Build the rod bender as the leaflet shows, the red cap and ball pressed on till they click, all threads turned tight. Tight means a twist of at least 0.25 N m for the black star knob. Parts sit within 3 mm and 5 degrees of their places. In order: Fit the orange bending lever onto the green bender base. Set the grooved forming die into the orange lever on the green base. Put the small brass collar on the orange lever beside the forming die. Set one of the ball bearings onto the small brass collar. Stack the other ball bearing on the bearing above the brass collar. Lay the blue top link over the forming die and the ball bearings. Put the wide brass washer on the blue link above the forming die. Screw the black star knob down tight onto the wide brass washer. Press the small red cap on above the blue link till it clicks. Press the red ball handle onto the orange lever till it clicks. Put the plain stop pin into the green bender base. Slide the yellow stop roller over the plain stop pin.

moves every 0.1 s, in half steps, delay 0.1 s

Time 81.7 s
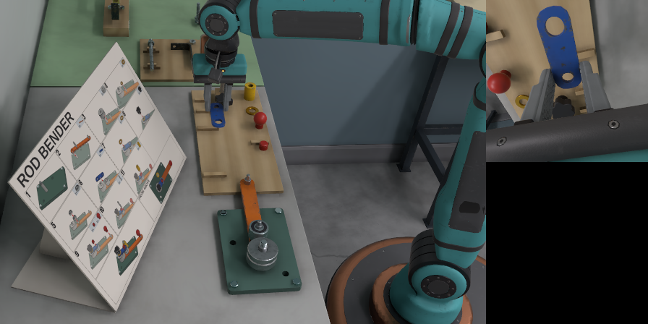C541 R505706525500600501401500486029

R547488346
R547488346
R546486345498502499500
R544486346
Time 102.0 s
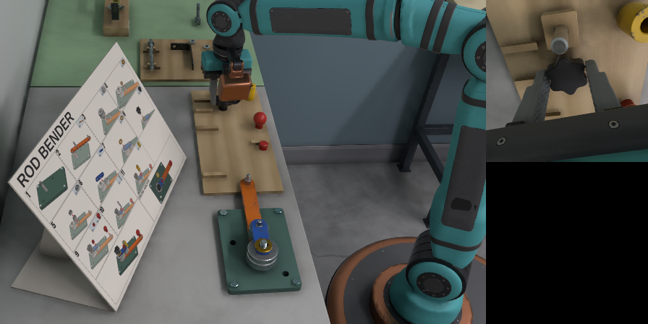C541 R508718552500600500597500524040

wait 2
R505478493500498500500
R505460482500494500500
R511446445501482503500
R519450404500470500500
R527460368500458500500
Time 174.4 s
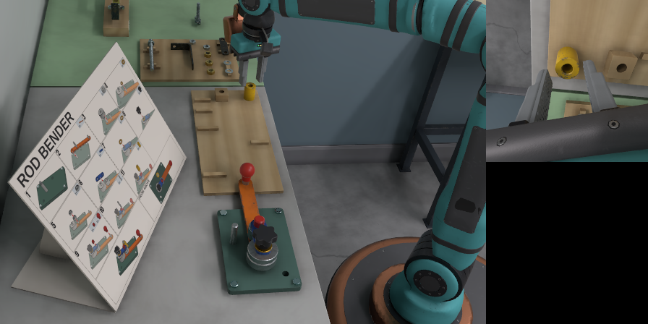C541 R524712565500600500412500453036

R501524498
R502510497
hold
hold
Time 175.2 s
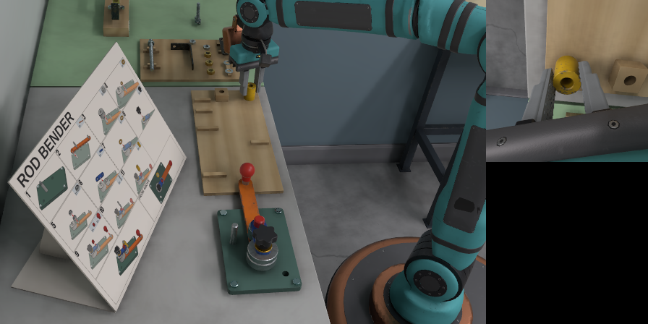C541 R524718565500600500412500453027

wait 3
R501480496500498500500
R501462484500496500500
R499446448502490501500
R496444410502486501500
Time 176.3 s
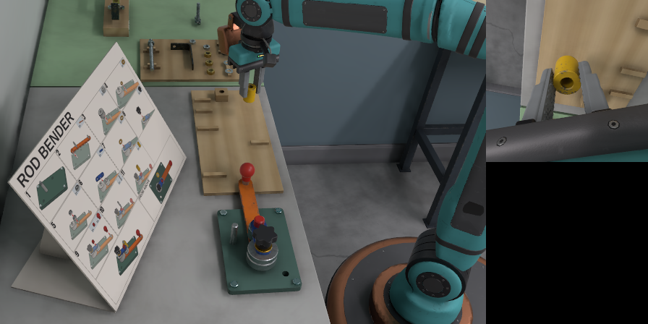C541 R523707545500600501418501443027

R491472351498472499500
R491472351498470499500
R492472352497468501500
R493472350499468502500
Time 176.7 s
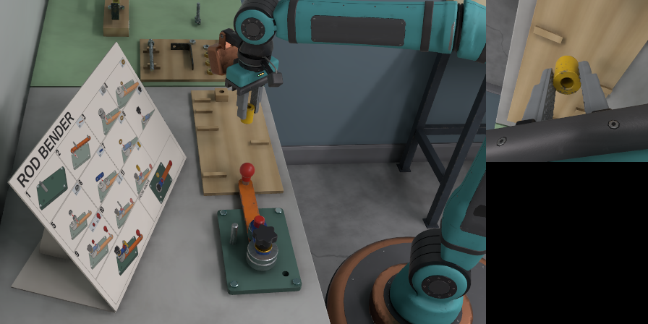C541 R521703519500600501429501430027

R493472350499470502500
R493472350497470501500
R492472352497470501500
R492472352497470501500
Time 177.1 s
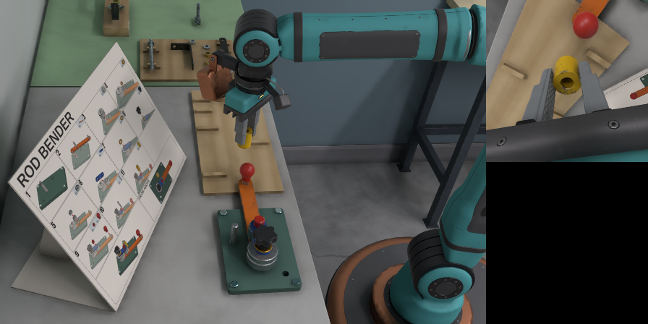C541 R520698492500600501444501417027

R492472352498472499500
R492476352498474499500
R492490356498478499500
R492508366497480501500
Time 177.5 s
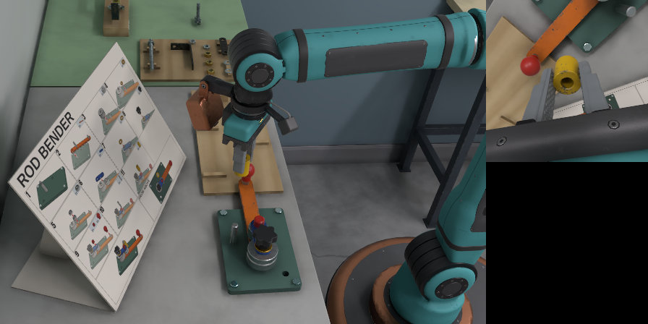C541 R518693465500600501460501408027

R496532400497484501500
R498550436497490501500
R499546470
R501530488500498500500
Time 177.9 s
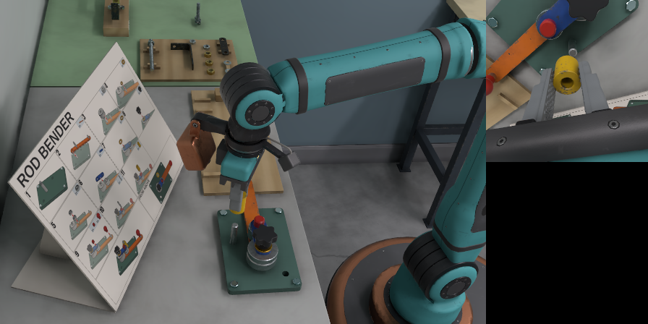C541 R517698445500600500470500405027

R501510498
R502502501
hold
hold
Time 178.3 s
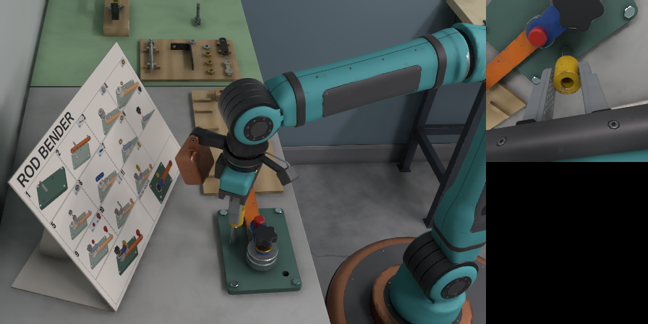C541 R517702444500600500471500404027

hold
hold
R501498506
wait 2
R503496502
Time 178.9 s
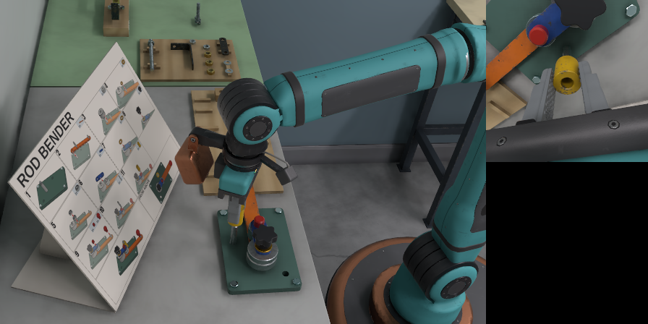C541 R516703444500600500471500404027

hold
hold
R502506501
R502516501
R502520501
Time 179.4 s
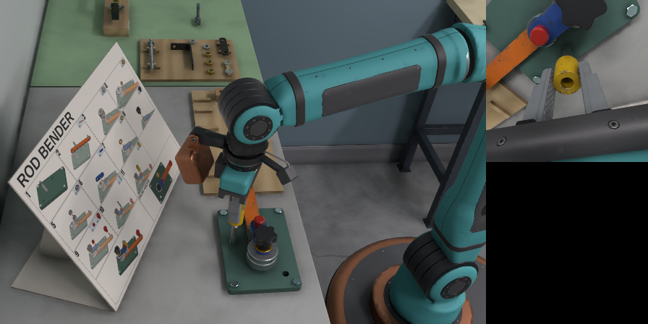C541 R517703444500600500471500404027

R502514501
R503506499
hold
hold
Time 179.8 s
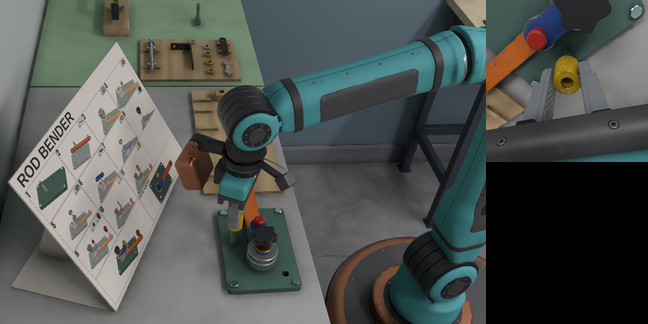C541 R517706444500600500471500404027

hold
R502514501
R502532501
R502550501
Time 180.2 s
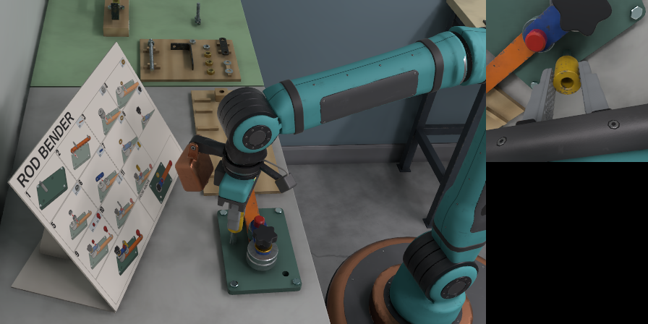C541 R517708444500600500471500404027

R503550502
R503540502
R503524502
hold
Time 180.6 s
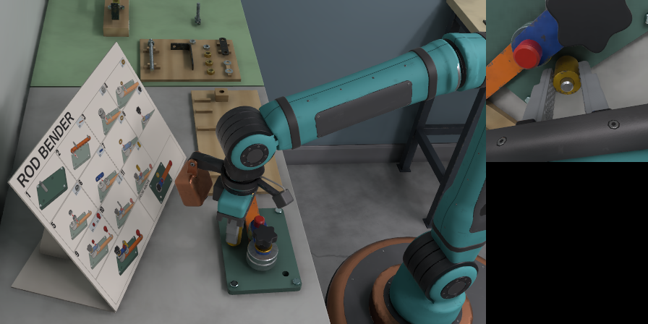C541 R517717444500600500471500404027

R502500501
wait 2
R502500501500500500510
R502500501500500500509
hold
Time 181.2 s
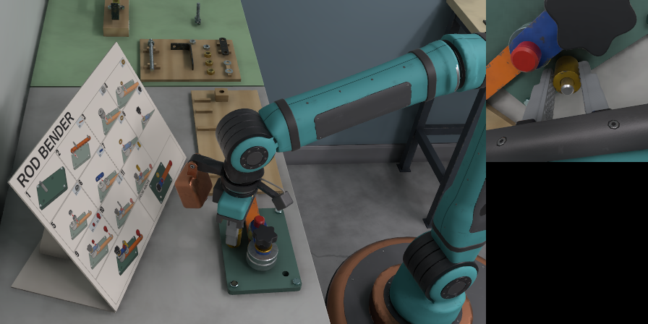C541 R517717444500600500471500404035

hold
R502496501
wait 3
R502476501
R503452502499500502510
R503420502
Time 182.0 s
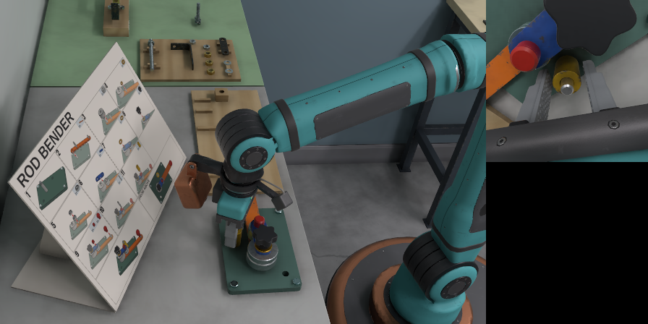C541 R517717444500600500471500404036

R508402503500500500520
R517394507
R532398510
R551414518
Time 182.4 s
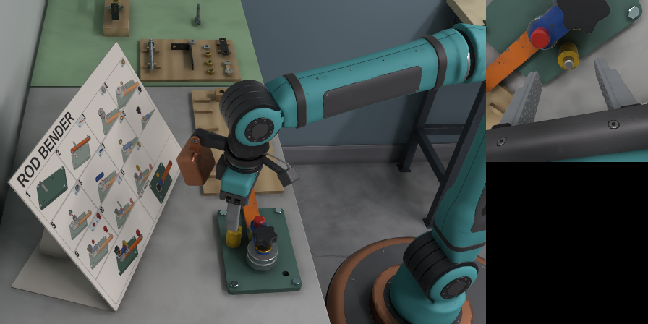C541 R518701445500600500471500404060

R559434521
R551460518
R533478513
R517492507
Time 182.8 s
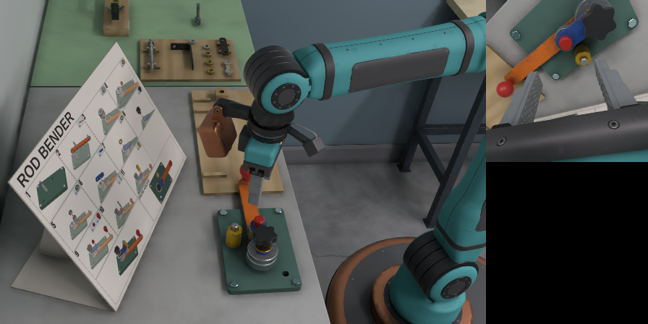C541 R527688448500600500471500404060

R508498503
hold
hold
hold
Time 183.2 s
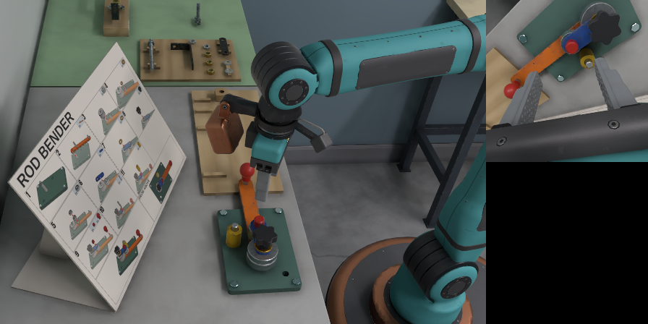C541 R529688448500600500471500404060

hold
hold
hold
hold
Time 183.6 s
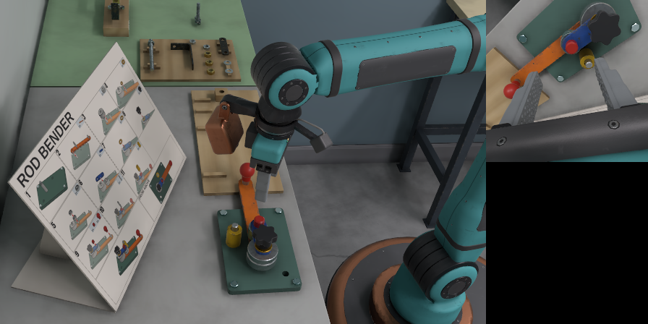C541 R529688448500600500471500404060

hold
hold
hold
hold
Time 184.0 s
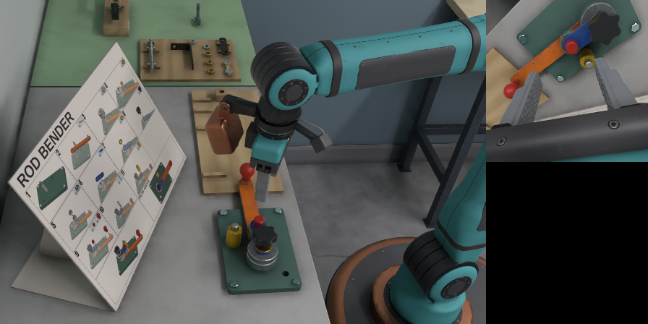C541 R529688448500600500471500404060

done
